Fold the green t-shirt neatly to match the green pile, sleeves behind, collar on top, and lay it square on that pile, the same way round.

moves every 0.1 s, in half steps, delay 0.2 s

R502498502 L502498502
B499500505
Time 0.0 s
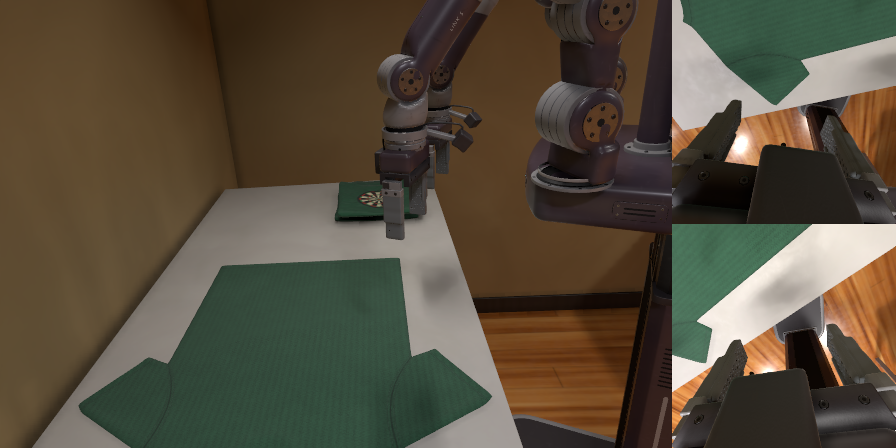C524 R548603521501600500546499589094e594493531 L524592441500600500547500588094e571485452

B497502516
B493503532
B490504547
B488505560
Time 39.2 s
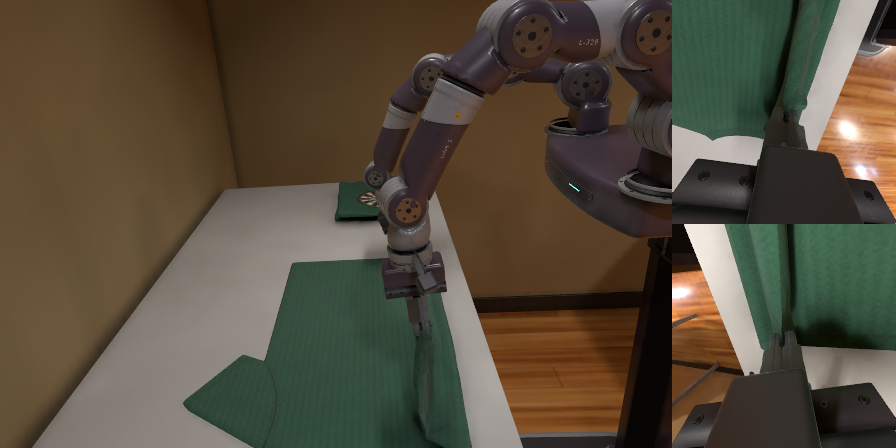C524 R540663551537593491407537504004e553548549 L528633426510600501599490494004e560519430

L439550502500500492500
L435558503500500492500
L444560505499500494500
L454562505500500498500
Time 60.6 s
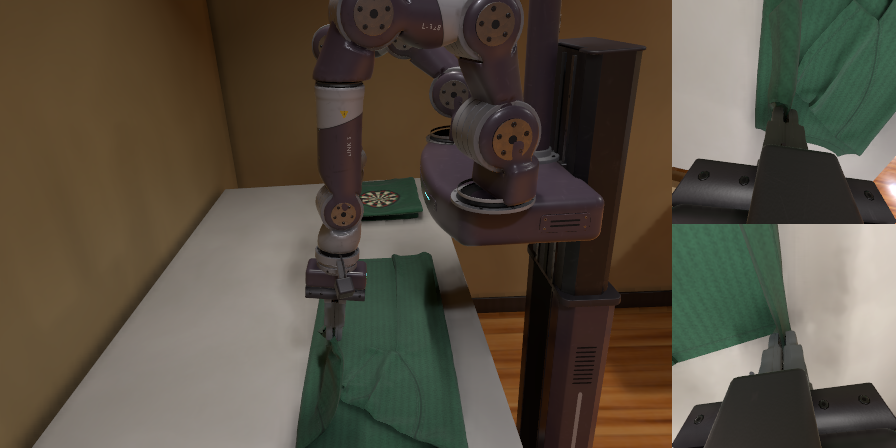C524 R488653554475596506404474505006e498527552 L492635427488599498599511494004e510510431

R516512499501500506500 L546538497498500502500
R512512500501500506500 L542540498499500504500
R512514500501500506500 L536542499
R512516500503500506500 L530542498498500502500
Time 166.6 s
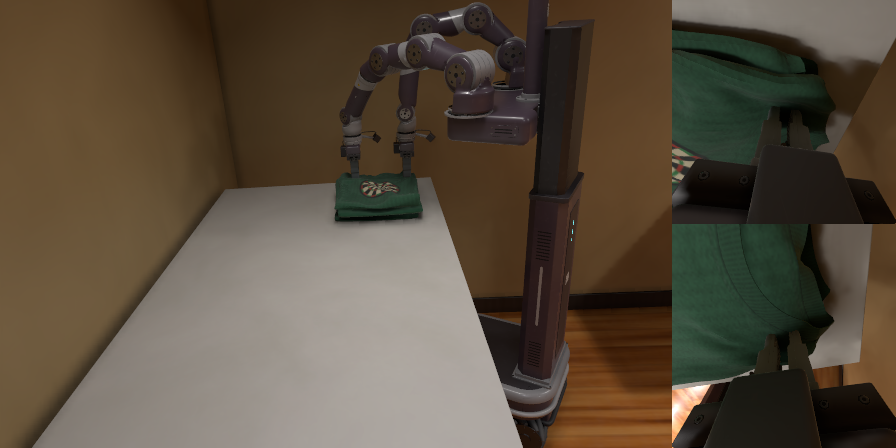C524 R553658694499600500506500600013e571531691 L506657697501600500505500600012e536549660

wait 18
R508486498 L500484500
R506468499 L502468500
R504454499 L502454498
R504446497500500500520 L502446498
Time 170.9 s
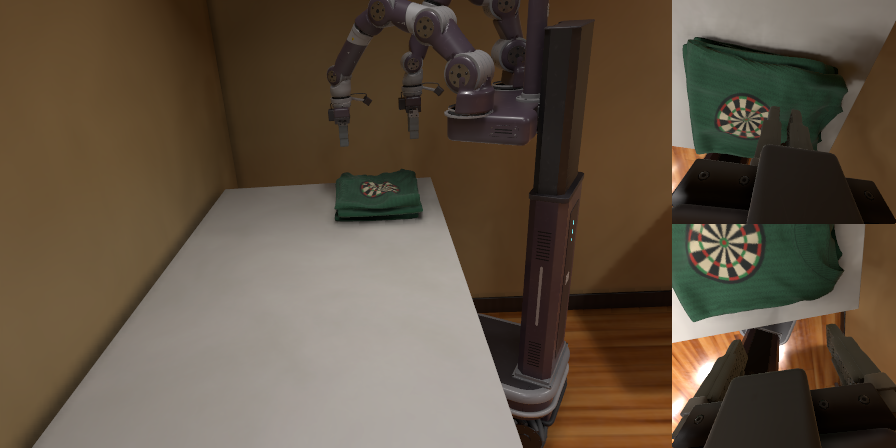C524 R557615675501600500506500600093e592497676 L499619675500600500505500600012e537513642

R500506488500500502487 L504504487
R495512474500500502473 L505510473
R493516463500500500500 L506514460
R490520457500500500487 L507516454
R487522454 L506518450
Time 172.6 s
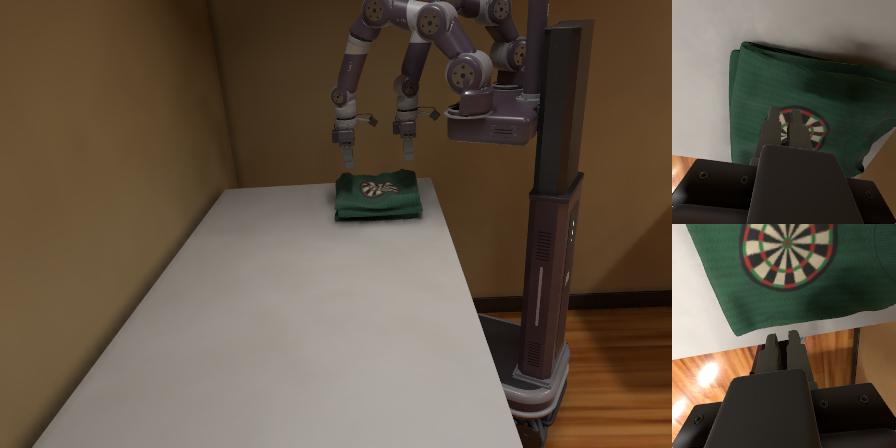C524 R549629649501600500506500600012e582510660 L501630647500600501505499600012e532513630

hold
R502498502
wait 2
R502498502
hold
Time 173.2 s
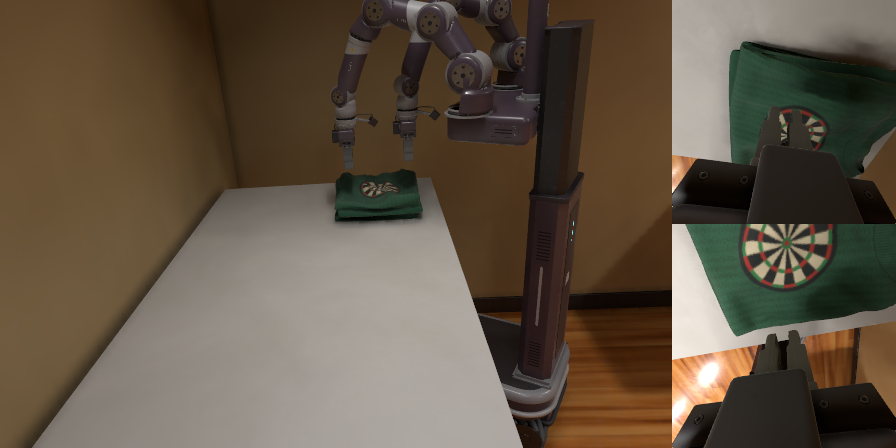C524 R549629649501600500506500600012e582510660 L501630647500600500505500600012e532513630

hold
R500510490 L504508509500500500503
R497522476500500502503 L505518517
R497530464 L507526525
R496534458 L506530531
R495538454 L509534533
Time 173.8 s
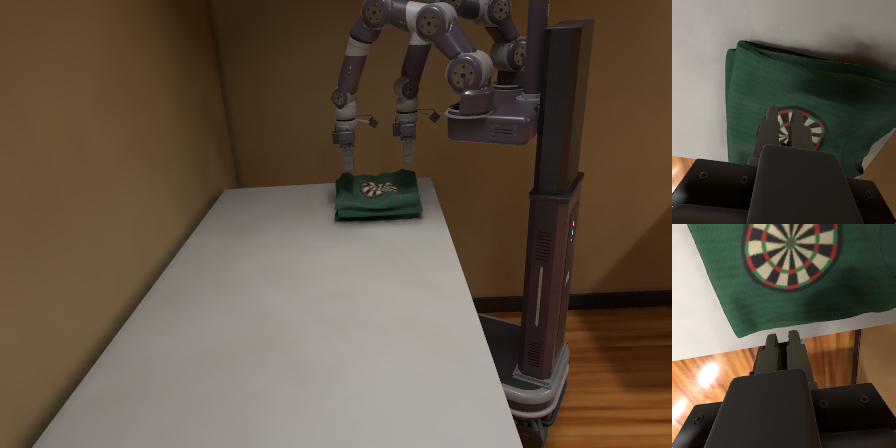C524 R549631647500600500506500600014e581512658 L502632649500600500505500600015e531514632

R493542454498500500503 L507536535500500502504
R493540456 L507534535
R494536458 L506530531
R497520474 L504518520
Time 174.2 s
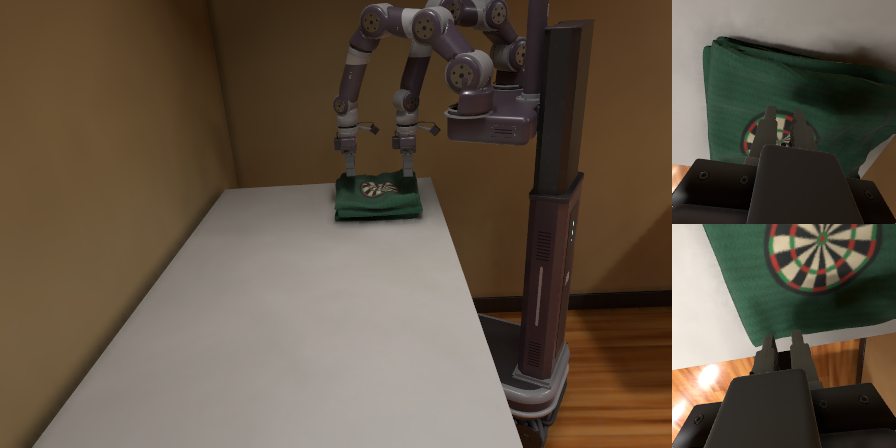C524 R547638639500600501506499600018e578520651 L502638654500600500505500600019e530521637

R502506489
hold
hold
R500508492 L504504507
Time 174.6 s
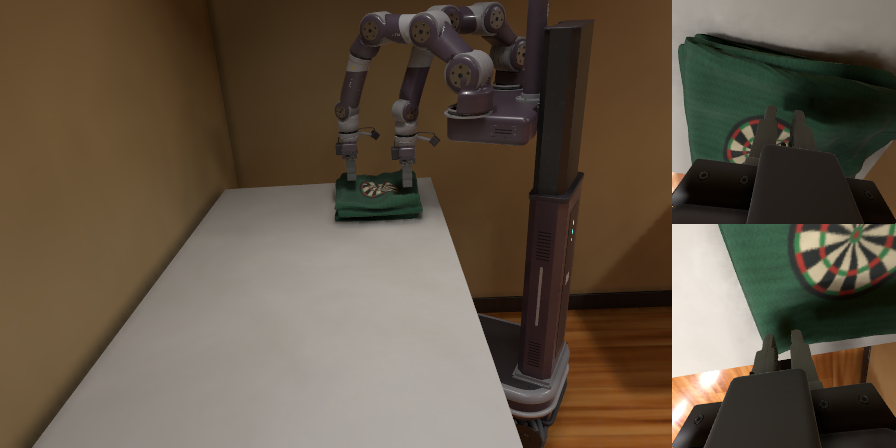C524 R546645632500600500506500600018e577525647 L503644660500600500505500600019e530526641

R498518480 L505514515
R498524482 L505522513
R502498500500500500500 L502498500
hold
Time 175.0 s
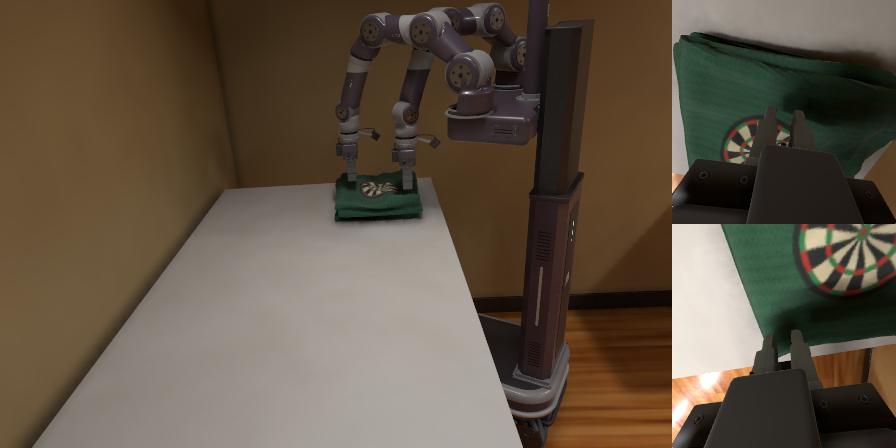C524 R546646631500600500507500600018e576527647 L503645661500600500505500600019e530527641

hold
hold
hold
R507488517
R514476532500498502500
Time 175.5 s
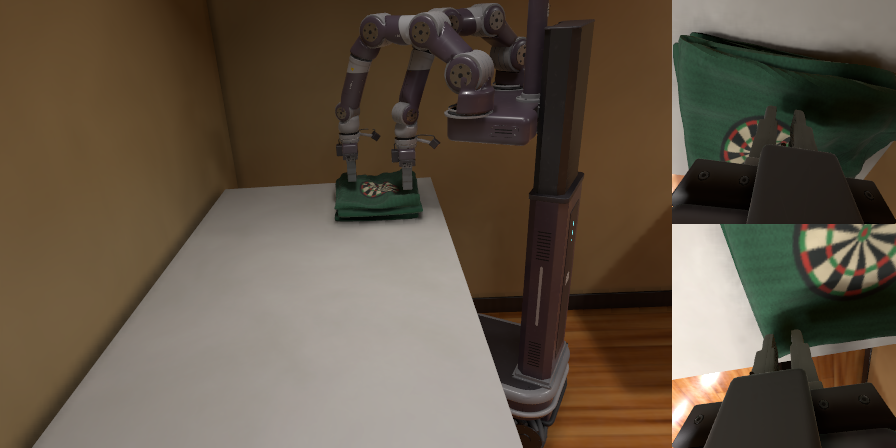C524 R546646631501600500507500600018e576527647 L503645660500600500505500600019e530527641

R519466543 L502496502
R520462549500500500514
R523460555
R524458560500500500516
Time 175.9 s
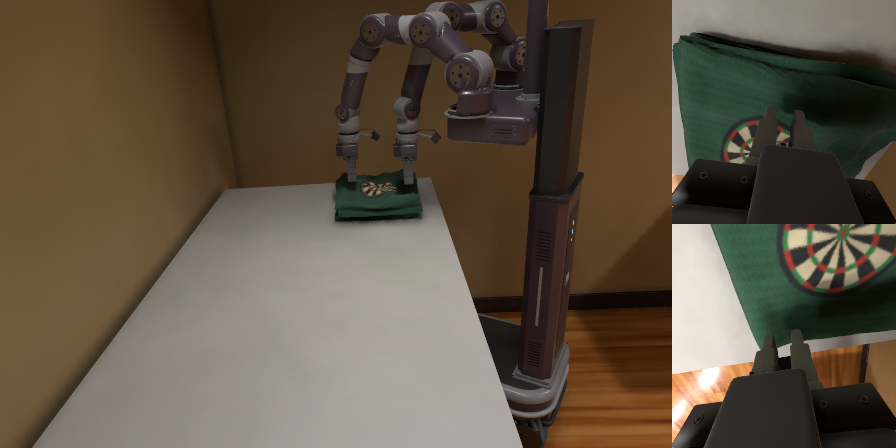C524 R548642636500600500506500600018e578522650 L503645660500600500505500600019e530527641

R525454564
R528452568502500500512
R530452570
R530452571502500500513
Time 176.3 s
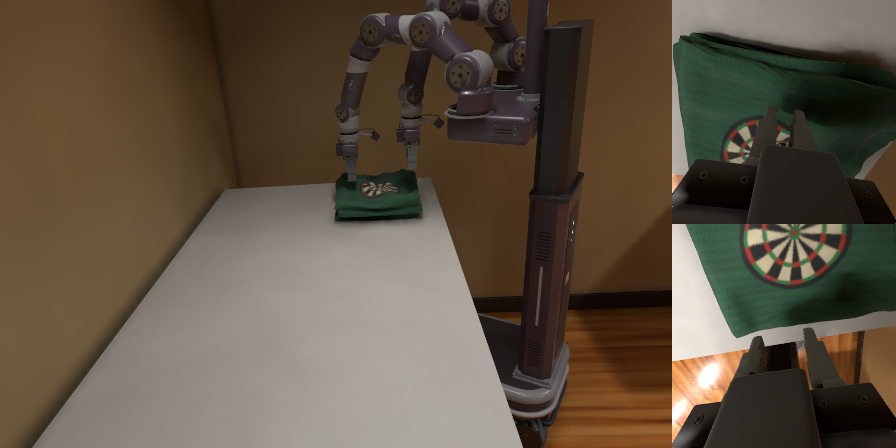C524 R551635647499600499506501600044e581512659 L503645661500600500505500600019e530527641

R532454571
R534456569502500498512
R535460566
R537462562502500500513
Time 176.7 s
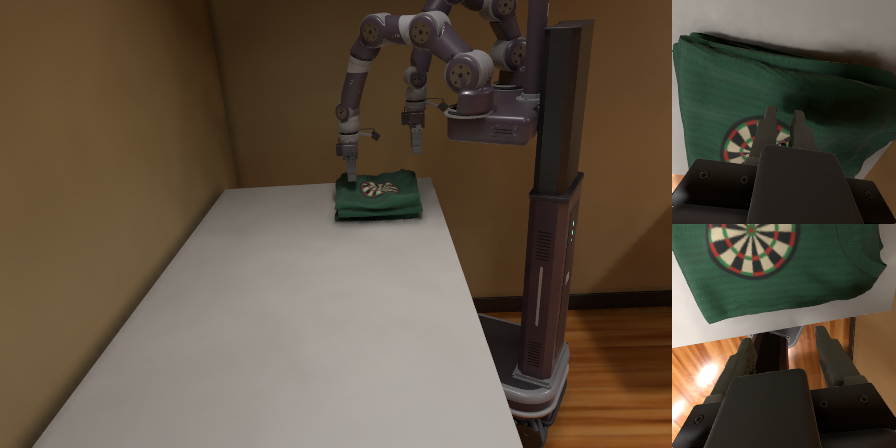C524 R558623663499600499506501600069e588502669 L503645661500600500505500600019e530527641

R534466557502500500500
R533470553
R529474545
R523478536
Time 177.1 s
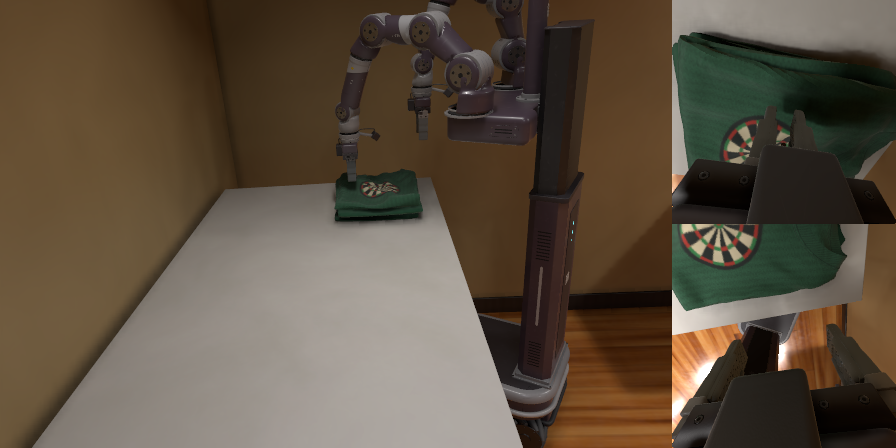C524 R565616676499600499506501600094e596495677 L503645661500600500505500600019e530527641

R514486522
hold
hold
hold
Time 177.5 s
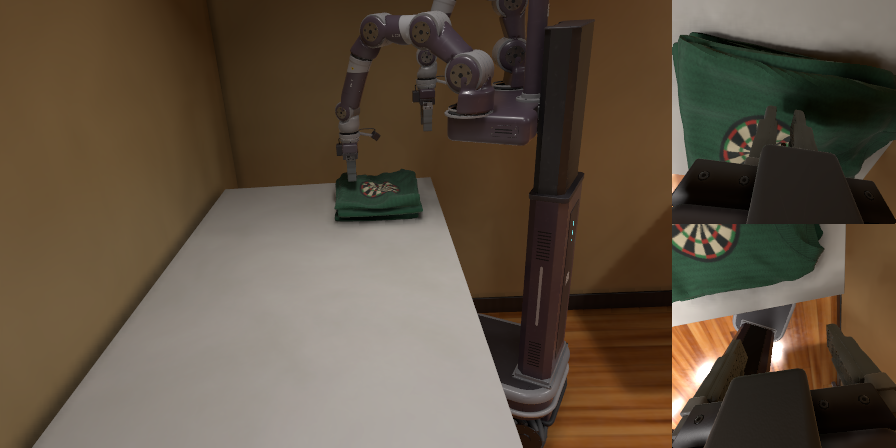C524 R569611683499600499506501600094e602491681 L503645661500600500505500600019e530527641

hold
hold
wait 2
L507496493500514500506
L513496485500530500511
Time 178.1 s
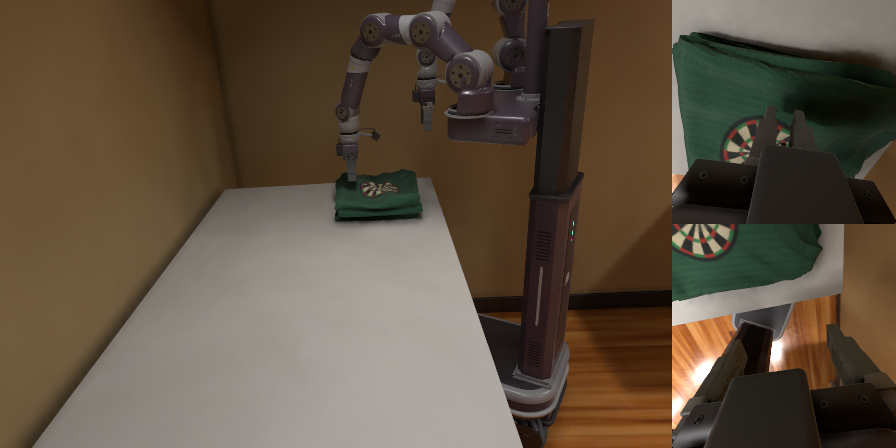C524 R569611683500600500506500600094e602491681 L503645661500600500505500600019e530526641

L518494480500536500500
L522494477500536500515
L524492477498536500500
L524492475498536500505
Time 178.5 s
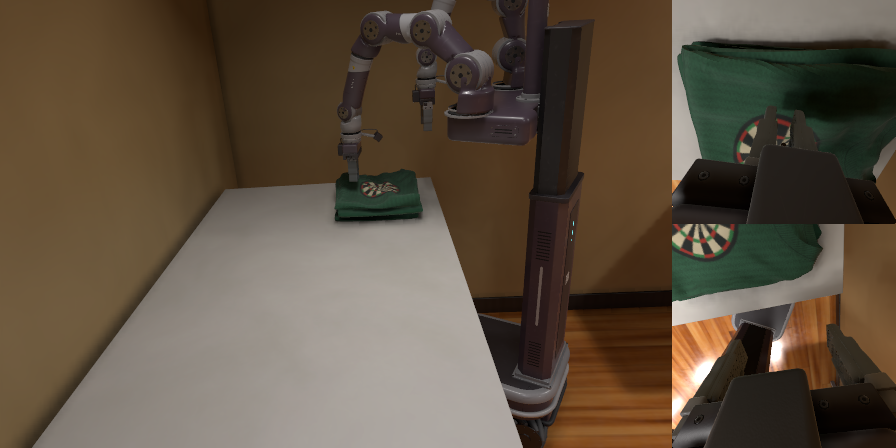C524 R569611683500600500506500600094e602491681 L505645658500600500522500598019e530525640

L527492472500536500500
L527492470500536500504
L531492469500536498500
L532492467500534498505
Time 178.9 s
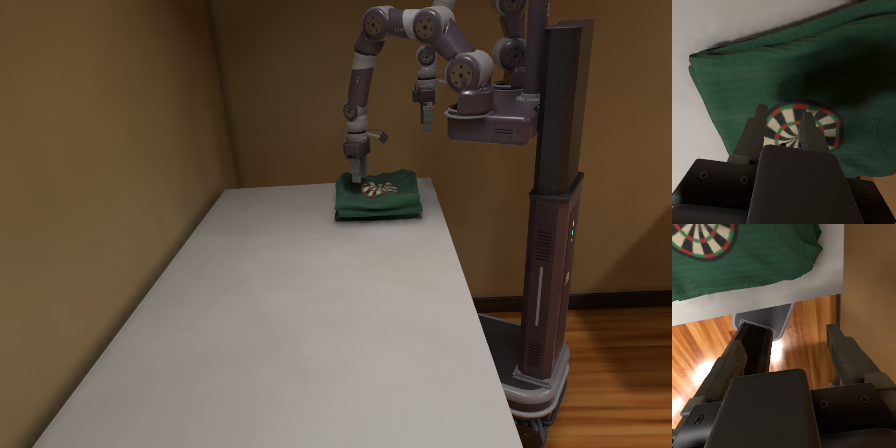C524 R569611683500600500506500600094e602491681 L509643654500600500544500590039e532521638

L535492469500534500500
L539492468498536500505
L539492468498536500500
L540494468500536500504
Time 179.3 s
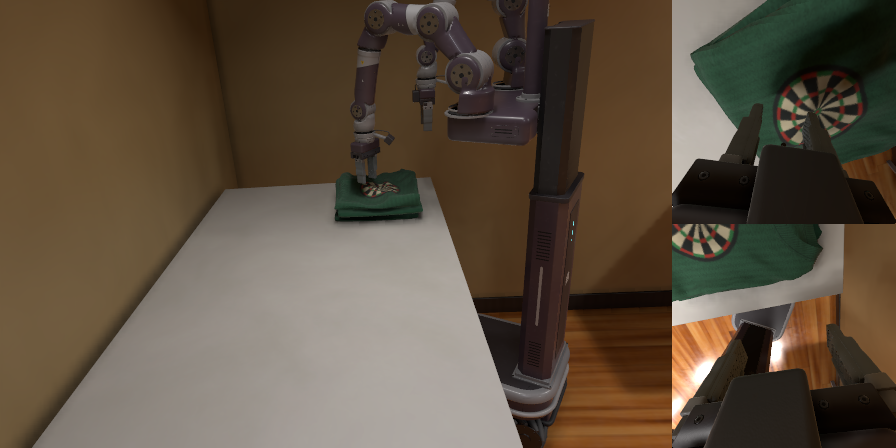C524 R569611683500600500506500600094e602491681 L516642646500600500568500573048e534518635

L539494470500534500500
L541496470500534500505
L539500472500534500500
Re502500500 L540502474500536498500e496498499
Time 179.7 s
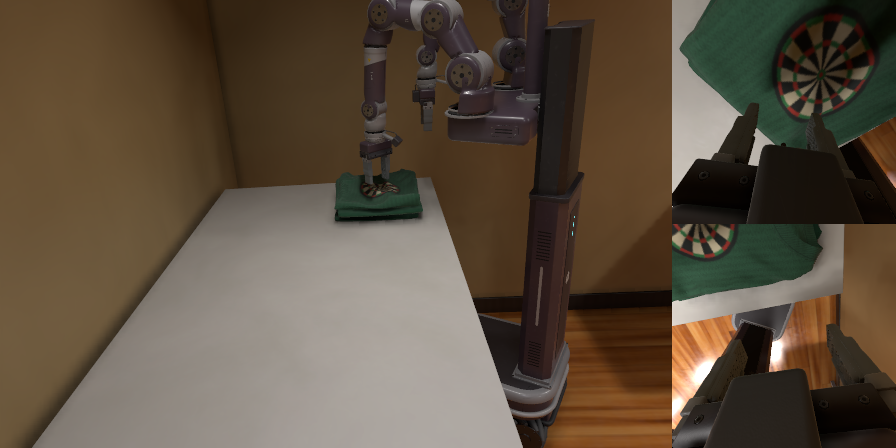C524 R569611683500600500506500600094e602491681 L524640640499600500585500553057e536515633

L536506477500536498500e494502501
L533510479500534500500e496508501
L531514480500534502500e496514503
R502498498 L527516482500536500500
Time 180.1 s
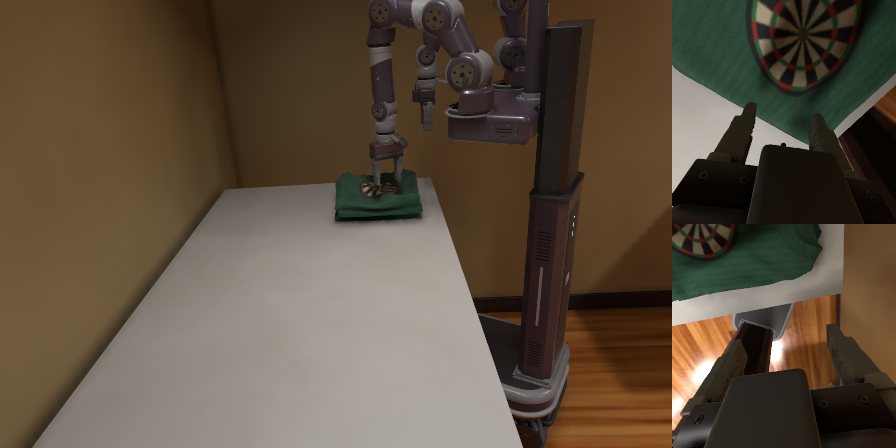C524 R569611683500600500506500600094e602491681 L532641634500600500596500529062e536514632

L526520487500536500500
L522520489500532500500
L518518490500520500500
L515516491
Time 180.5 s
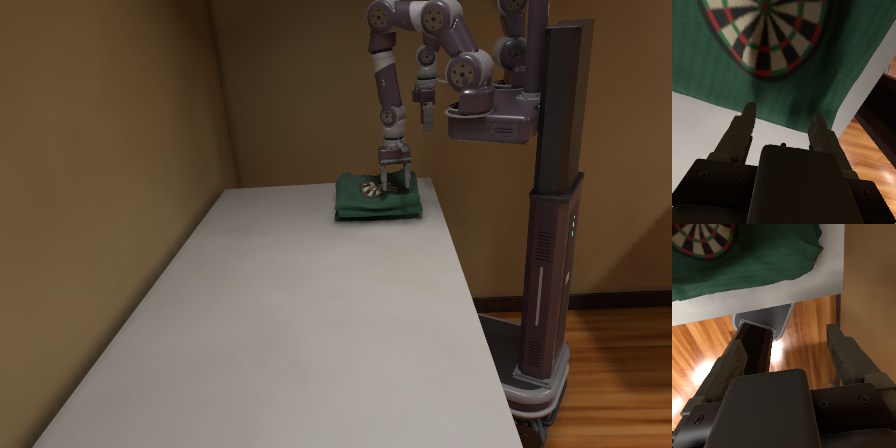C524 R569611683500600500506500600094e602491681 L538645631500600500600500503062e535518633

L509522494
L506526499
L502526500
L502524500
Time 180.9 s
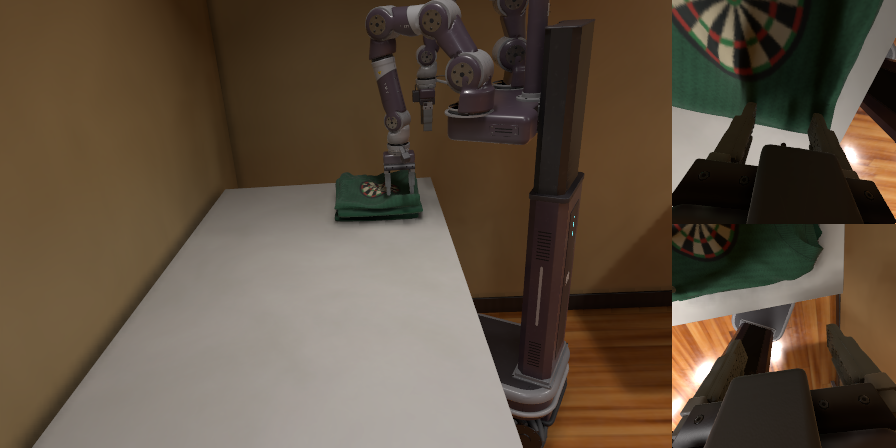C524 R569611683500600500506500600094e602491681 L540649629500600500600500494062e533523634

L504520499
L502514500
L502508500
hold
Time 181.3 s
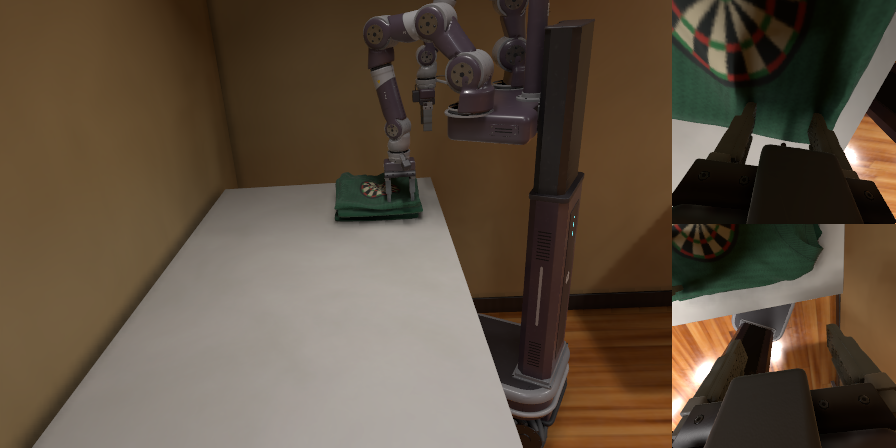C524 R569611683500600500506500600094e602491681 L540654629500600500600500495062e532529635

hold
hold
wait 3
L502484500
L502468500
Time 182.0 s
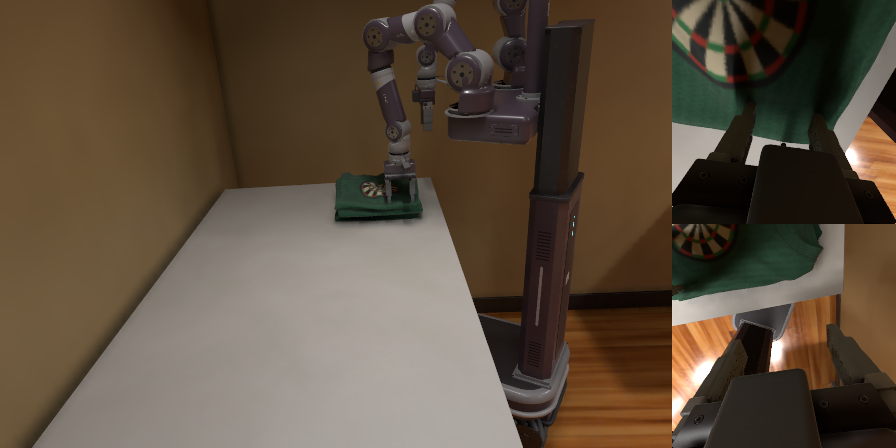C524 R569611683500600500506500600094e602491681 L540656629500600500600500495062e531530635

L502456500
L502450498
L499444494
L496440489498500500508
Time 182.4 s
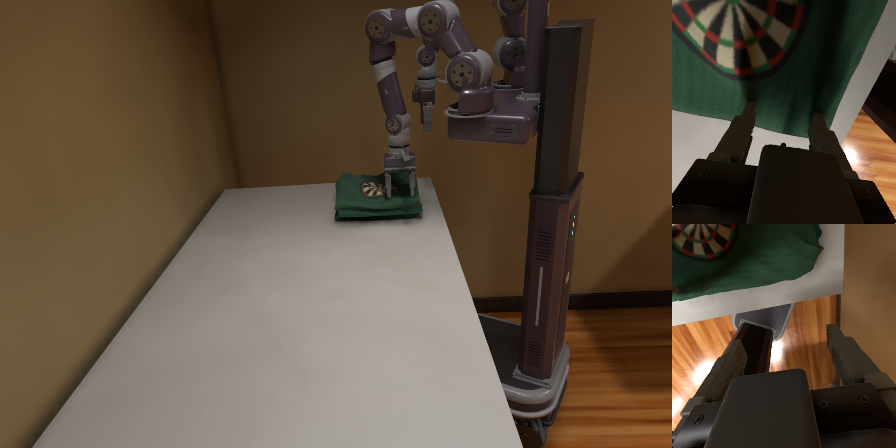C524 R569611683500600500506500600094e602491681 L540649629500600501600500495062e533524634

L494438481
L493436477500500500510
L492436469
L489438463500500500508
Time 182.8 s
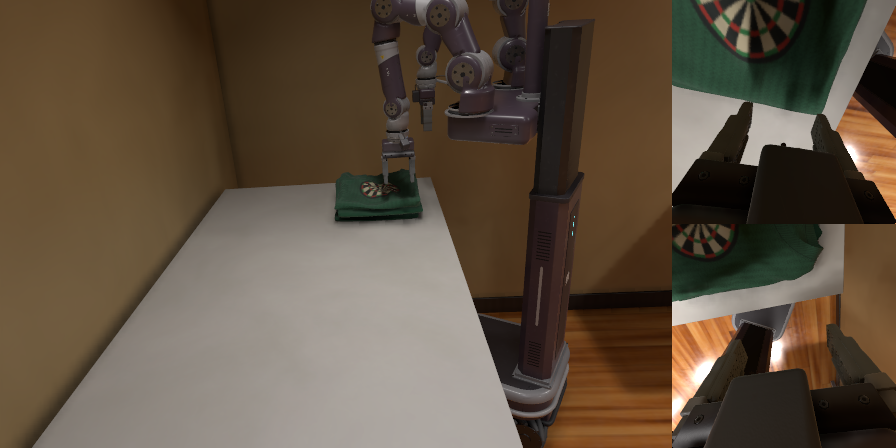C524 R569611683500600500506500600094e602491681 L539636626500600500600500495079e538511629

L488444460
L488446458498500500508
L486450458
L484454458e535466452
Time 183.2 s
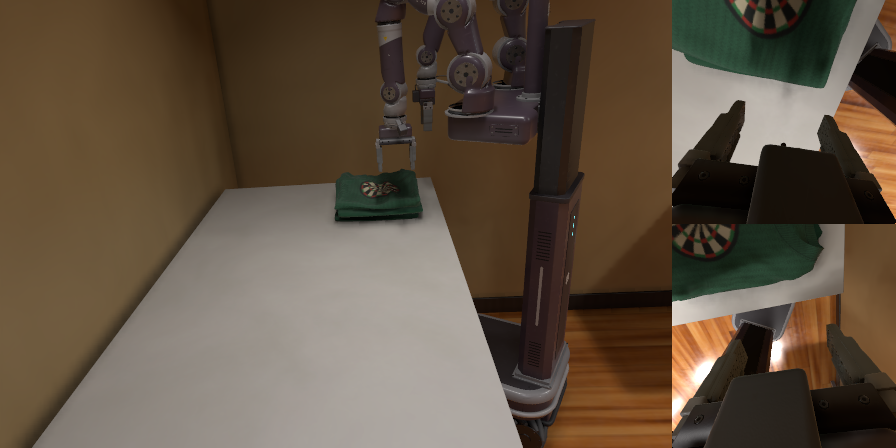C524 R569611683500600500506500600094e602491681 L537624619500600501600500495094e543499618

L486458458
L488462460
L489466463
L490474471
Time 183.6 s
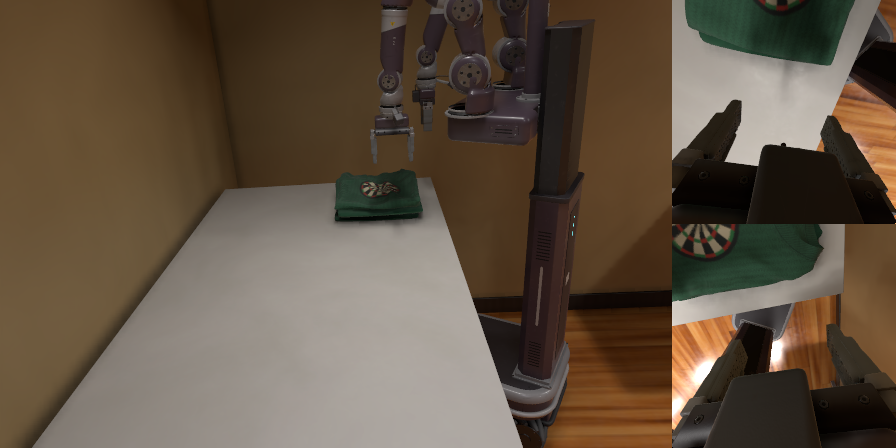C524 R569611683500600500506500600094e602491681 L534615610499600500600501495094e549491608

L495484483
hold
hold
hold
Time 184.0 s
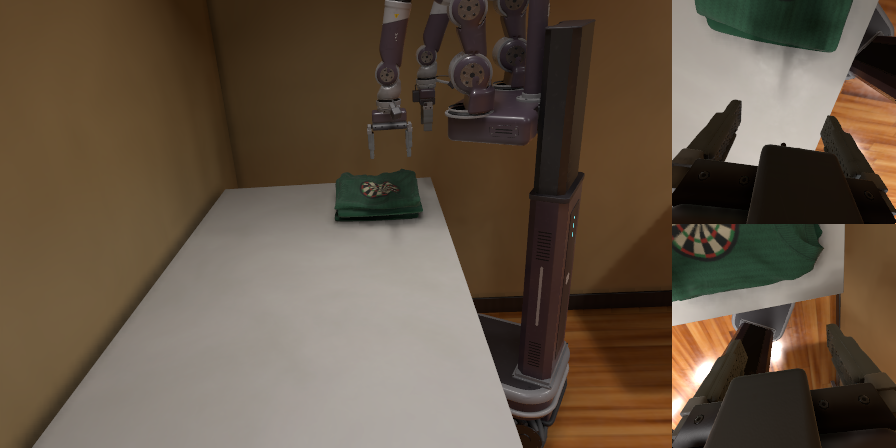C524 R569611683500600500506500600094e602491681 L532611605500600500600500495094e553488603

hold
hold
hold
hold
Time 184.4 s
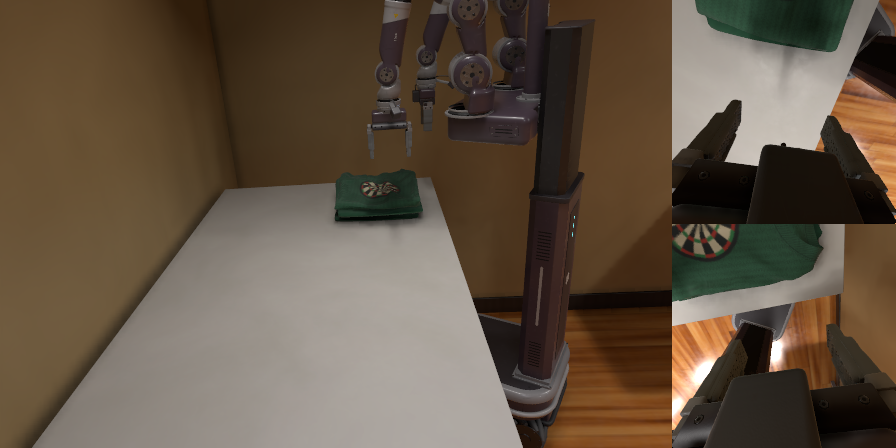C524 R569611683500600500506500600094e602491681 L532611606500600500600500495094e553488603

hold
hold
hold
hold
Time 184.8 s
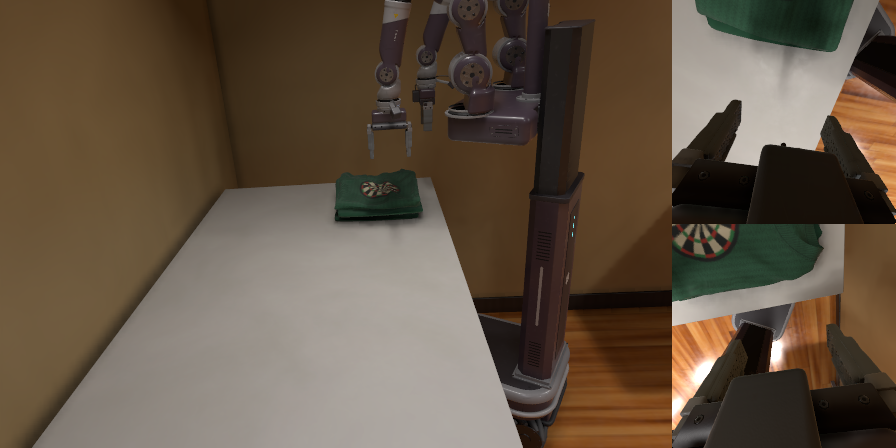C524 R569611683500600500506500600094e602491681 L532611605500600500600500495094e553488603

hold
hold
hold
hold
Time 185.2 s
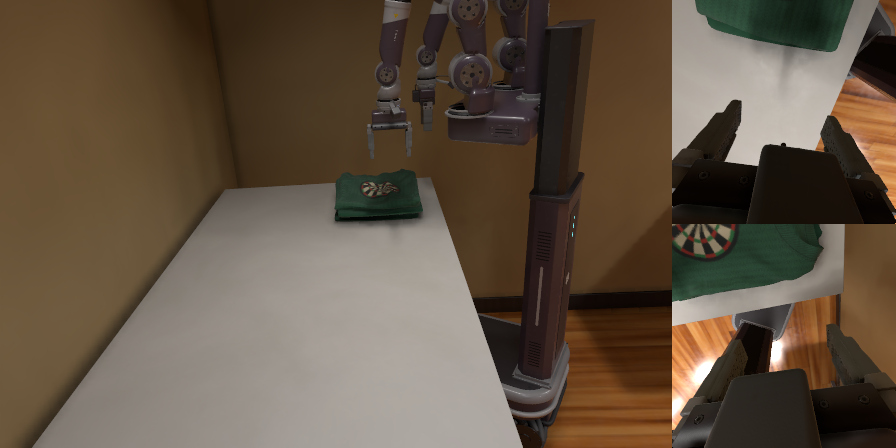C524 R569611683500600500506500600094e602491681 L532611605500600500600500495094e553488603

done
